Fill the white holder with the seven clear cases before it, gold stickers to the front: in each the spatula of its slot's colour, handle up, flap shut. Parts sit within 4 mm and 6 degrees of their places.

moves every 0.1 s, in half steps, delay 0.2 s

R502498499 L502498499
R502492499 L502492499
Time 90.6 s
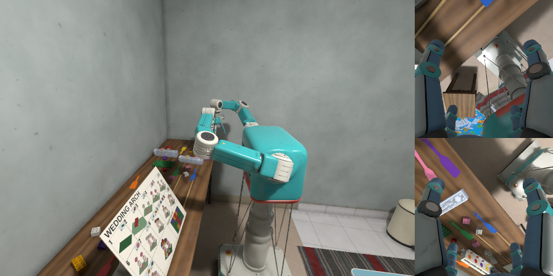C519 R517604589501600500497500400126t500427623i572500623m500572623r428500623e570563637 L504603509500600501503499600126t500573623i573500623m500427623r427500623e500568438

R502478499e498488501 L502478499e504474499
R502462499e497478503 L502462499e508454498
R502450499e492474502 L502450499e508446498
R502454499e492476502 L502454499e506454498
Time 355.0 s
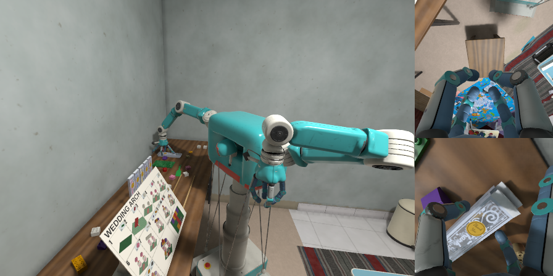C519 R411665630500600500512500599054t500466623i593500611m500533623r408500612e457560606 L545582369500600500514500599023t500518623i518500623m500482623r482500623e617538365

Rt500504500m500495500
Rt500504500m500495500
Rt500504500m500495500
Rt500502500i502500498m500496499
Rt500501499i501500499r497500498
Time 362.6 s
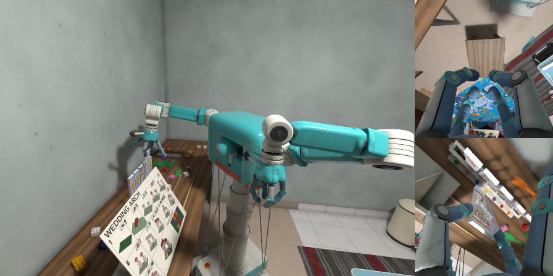C519 R427595473480598503513499599043t500471623i592500612m500527623r409500613e431553546 L545582369500600500514500599023t500518623i518500623m500482623r482500623e617538365

R480486396499500504500
R485490423
R490492455
R495496483
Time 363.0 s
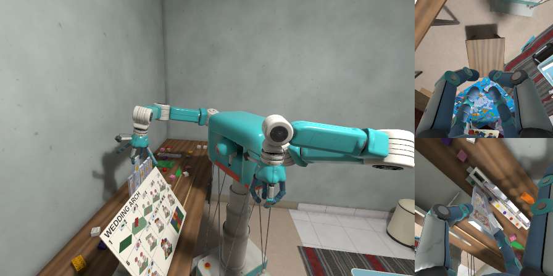C519 R422593449478597504513499599043t500471623i592500612m500527623r409500613e436552521 L545582368500600500514500599023t500518623i518500623m500482623r482500623e617538365

hold
hold
hold
hold
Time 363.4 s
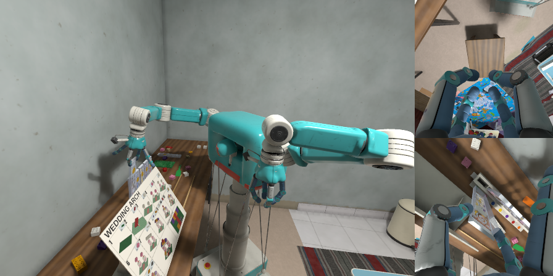C519 R421593444478597504513499599043t500471623i592500612m500527623r409500613e439551514 L545582369500600500514500599023t500518623i518500623m500482623r482500623e617538365

Rt500504499i501500499m500495499r498500498
Rt500505498i500500499m500494498r499500499
Ri499500501
Rm500494498r499500500
Rt500504499
Ri500500499r499500499
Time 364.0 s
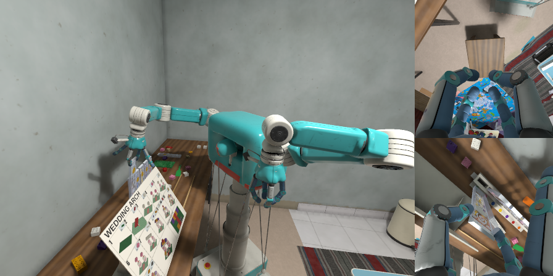C519 R421593445478597503513500599041t500472623i590500614m500527623r410500614e439551514 L545582369500600500514500599023t500518623i518500623m500482623r482500623e617538365

R502496501499500498500
R502494501499498488500i499500500r502500502
R502494501499498480500i495500503r503500502
R502496501500500484500i497500502
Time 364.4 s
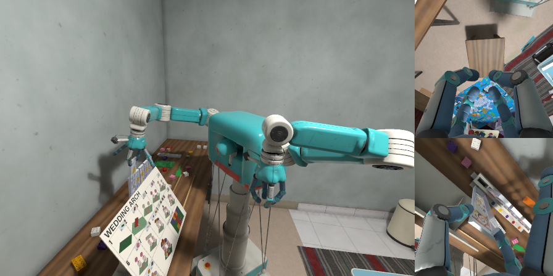C519 R421593445478598503513500599042t500472623i589500614m500527623r410500614e439551514 L545582369500600500514500599023t500518623i518500623m500482623r482500623e617538365

hold
Ri498500502r502500501
hold
R500500500
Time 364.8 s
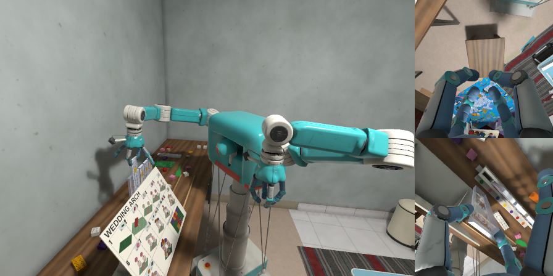C519 R421593445489599503513499599041t500472623i586500616m500527623r413500616e439552514 L545582369500600500514500599023t500518623i518500623m500482623r482500623e617538365

R486514502
R471532502502500499500
R457548503
R449556502502498499500
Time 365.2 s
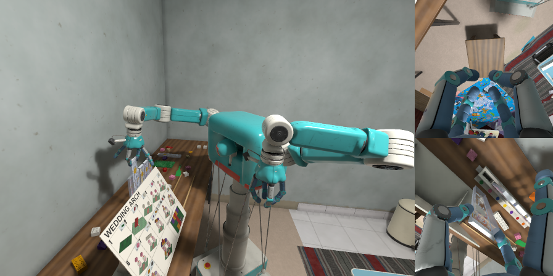C519 R420594445489599503513499599041t500472623i585500617m500527623r415500617e439553514 L545582369500600500514500599023t500518623i518500623m500482623r482500623e617538365

R453548502
R468538503502500499500
R484526502
R496520501
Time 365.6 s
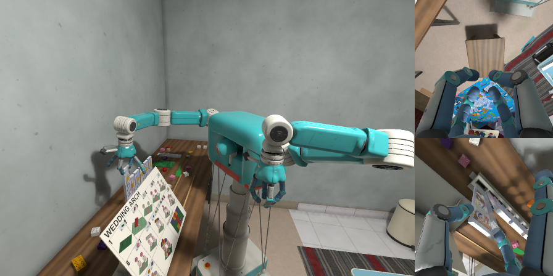C519 R410605445490599504512497599041t500472623i585500617m500527623r415500617e439558511 L545582369500600500514500599023t500518623i518500623m500482623r482500623e617538365

R500520500
R502520499
R502526499
R501532502
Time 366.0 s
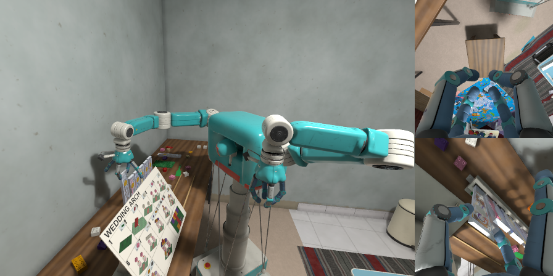C519 R408611445490599505512496599041t500472623i585500617m500527623r415500617e439561510 L545582369500600500514500599023t500518623i518500623m500482623r482500623e617538365

R501534502
R500532500
R503524503498500501500
R504514505496500501500
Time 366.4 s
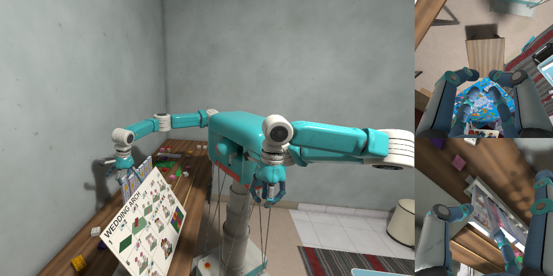C519 R408618445490599505512496599041t500472623i585500617m500527623r415500617e439565511 L545582369500600500514500599023t500518623i518500623m500482623r482500623e617538365

R501504504
R501500502
hold
hold
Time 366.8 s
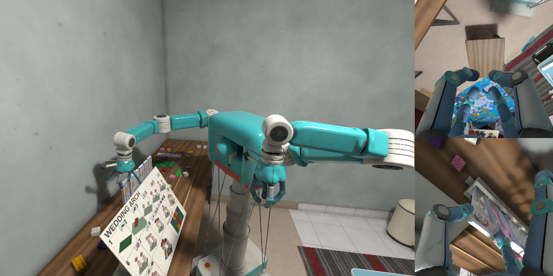C519 R408622446489599503512498599041t500472623i585500617m500527623r415500617e438567512 L545582369500600500514500599023t500518623i518500623m500482623r482500623e617538365

hold
Rt500503499m500497499
Rt500501500m500499500
R501500502t500499500m500501500
Rt500497500m500503500
Rt500496500m500504500
Rm500505500
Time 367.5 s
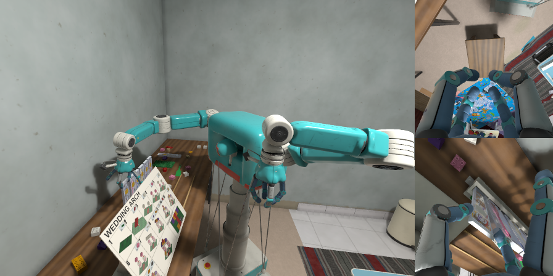C519 R408622446489599503512498599043t500471623i585500617m500527623r415500617e439567512 L545582369500600500514500599023t500518623i518500623m500482623r482500623e617538365

hold
Rm500505501
Rm500505501
Rm500506501
R501490502
R497466503m500506501
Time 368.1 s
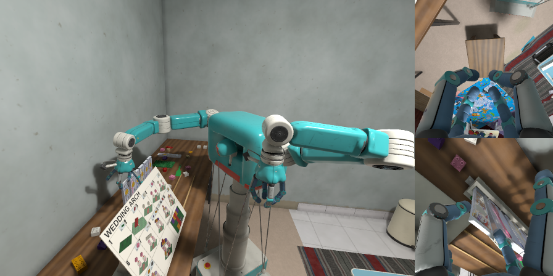C519 R408622446489599503512498599048t500467623i585500617m500529623r415500617e439567512 L545582368500600500514500599023t500518623i518500623m500482623r482500623e617538365

R494444502m500505501
R496436499i505500497m500501500r496500497
R496446501i508500494m500499500r493500495
R496470501i508500494r491500494
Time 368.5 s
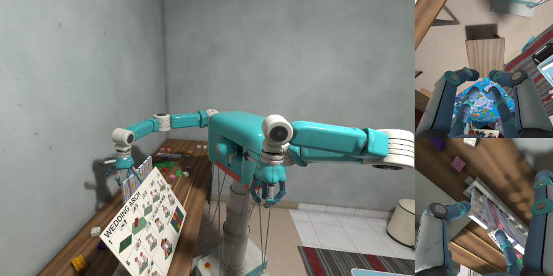C519 R407616446489599503512498599054t500467623i585500617m500534624r415500617e439564512 L545582369500600500514500599023t500518623i518500623m500482623r482500623e617538365

R501490502i506500495r493500495
Ri505500496r495500496
hold
hold
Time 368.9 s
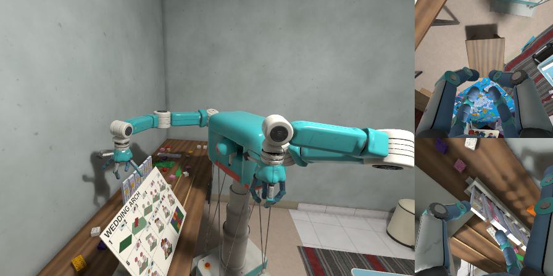C519 R406609446489599503512498599053t500467623i593500612m500534624r406500611e439560511 L545582369500600500514500599023t500518623i518500623m500482623r482500623e617538365

Ri501500499r499500499
Rr498500498
hold
R502498501i501500499
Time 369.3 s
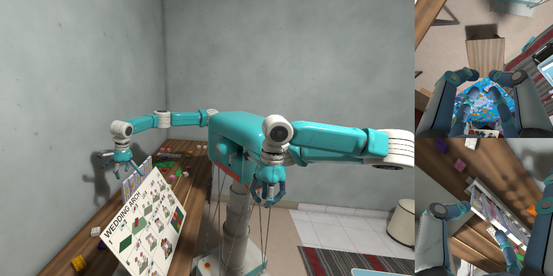C519 R406609446489599503512498599053t500467623i596500609m500533624r405500610e439560511 L545582369500600500514500599023t500518623i518500623m500482623r482500623e617538365

hold
Ri502500498
hold
Rt500496501m500503501
Rt500484504m500515503
Rt500473503m500529502
Rt500468499m500533499
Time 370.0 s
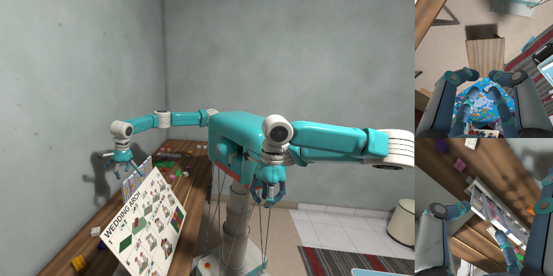C519 R406610446489599503512498599054t500467623i595500610m500534624r405500610e439560512 L545582369500600500514500599023t500518623i518500623m500482623r482500623e617538365

Rt500473496m500527497
Rt500484497
Rt500493498
hold
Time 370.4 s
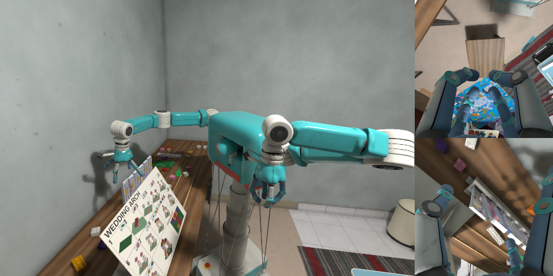C519 R406610446489599503512498599118t500434625i595500610m500565625r405500610e439560512 L545582369500600500514500599023t500518623i518500623m500482623r482500623e617538365

R501498502t500503500m500499500
R502498522499506498500t500511500m500490500
R503496549499512498500t500513500m500489500
R503496580498520499500t500511500m500490499
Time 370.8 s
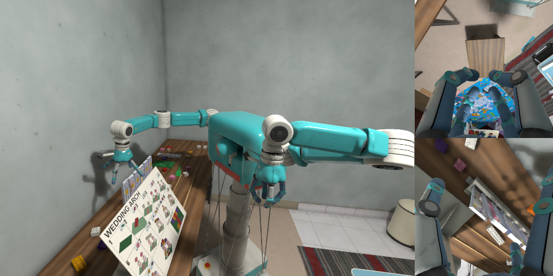C519 R406610446489599503512498599126t500428623i595500610m500572624r405500610e439560512 L545582369500600500514500599023t500518623i518500623m500482623r482500623e617538365

R506496606498526499500t500507500m500491499
R506496621499530496500t500505499m500490499
R507496625499532496500t500505500i501500499m500489500
R507498625499532496500t500505500m500488500
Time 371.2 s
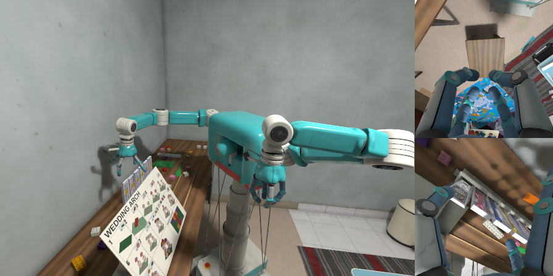C519 R407610462491600503526499597104t500442624i595500610m500559624r405500610e432561530 L545582369500600500514500599023t500518623i518500623m500482623r482500623e617538365

R507496625499530496500t500507500m500488498
R507498623499530496500t500507500m500488495
R508500622499532496500t500508500i502500498m500488492
R516508618499532496500t500507499m500487489
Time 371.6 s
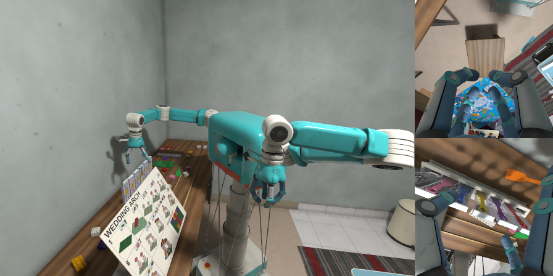C519 R409609489494600504548499588085t500448623i594500610m500546623r405500610e431560557 L545582369500600500514500599023t500518623i518500623m500482623r482500623e617538365

R524516612497530497500t500507497m500488492r499500499
R533530607498532499500t500508494m500489495
R542540601498532499500t500510492m500490499
R551550596498532499500t500512491m500494500
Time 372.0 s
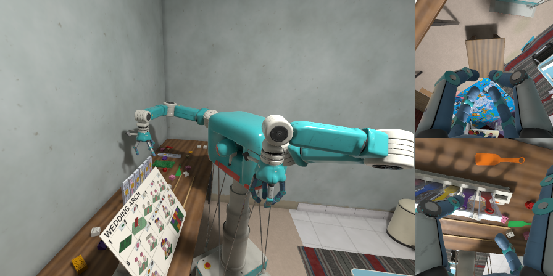C519 R412612515497600503568500574060t500457622i594500611m500530613r405500610e439558581 L545582369500600500514500599023t500518623i518500623m500482623r482500623e617538365

R556556592498530499500t500511493m500495500
R558558592498530499500t500509496m500495500r498500498
R558558590498532499500t500506499
R558560590498532499500t500505500
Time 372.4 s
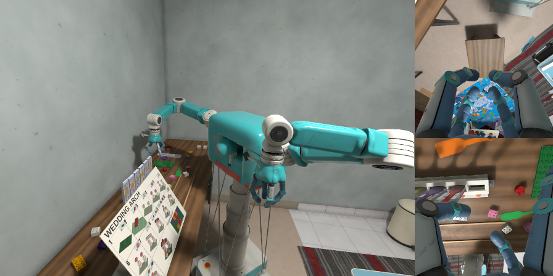C519 R423622536498600502583501555038t500470613i594500611m500522612r406500610e453554600 L545582369500600500514500599023t500518623i518500623m500482623r482500623e617538365

R560560589497532497500t500505500
R558558590498530499500t500503499m500498499
R558558592496530499500t500504497i501500499m500494496r499500499
R558558590496530499500t500501500i502500498m500500499r498500498
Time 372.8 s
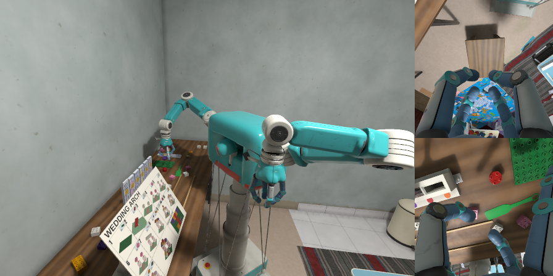C519 R436636556500600500594500534027t500477612i594500611m500518612r406500610e467546610 L545582369500600500514500599023t500518623i518500623m500482623r482500623e617538365

R555556587498530499500t500502499i501500499m500497498r499500499
R544546571498526499500t500501501i503500497m500503502r497500497
R533532551498518501500
R520516528500510500500t500501501
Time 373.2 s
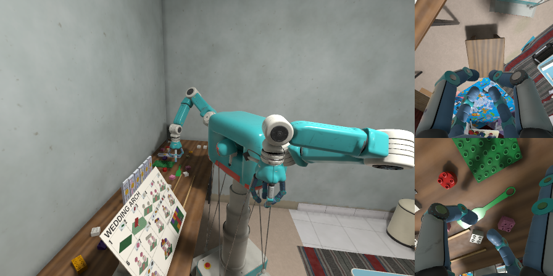C519 R449649575500600497599500511022t500480610i593500611m500516610r407500611e476538612 L545582369500600500514500599023t500518623i518500623m500482623r482500623e617538365

R507504511r498500498
hold
hold
Rr498500498
